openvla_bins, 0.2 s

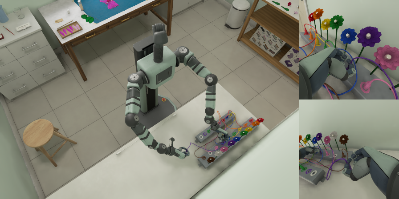R 268 359 1480, 72 -18 67, 57 69 -44, 0, tips 14 30 91, 16 44 92, 5 37 56, -8 35 50. L 547 318 1540, 5 100 -2, -99 5 -9, 0, tips 15 -31 91, 16 -45 92, 6 -38 53, -9 -36 47. Base. Camera 1570, -3 -50 -86

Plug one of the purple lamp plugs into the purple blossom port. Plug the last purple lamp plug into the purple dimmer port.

128 128 128 128 128 128 1 128 128 128 128 128 128 128 128 128 128 128 128 126 127 129 128 128 128 1 128 128 128 128 128 128 128 128 128 128 128 128 128 128 128
